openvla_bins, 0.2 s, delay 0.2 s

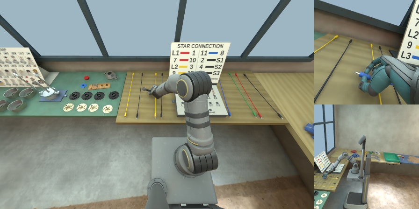R -53 -101 836, -44 33 84, 37 -78 50, 2, tips 15 27 90, 16 46 92, 5 38 53. Base. Head 0 57. Camera 664, 0 -54 -84

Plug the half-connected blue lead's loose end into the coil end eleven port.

123 143 108 139 125 106 0 128 128 128 128 128 128 128 128 128 128 128 128 128 128
